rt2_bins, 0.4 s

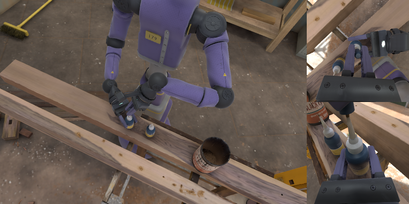R 350 19 947, 53 82 -21, 84 -55 0, 35. L 348 12 1041, 34 -37 -86, -74 -67 0, 11. Camera 693 169 1760, -50 -11 -86, -41 91 12

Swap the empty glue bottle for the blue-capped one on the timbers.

0 128 128 128 128 128 128 158 128 128 137 128 128 128 253
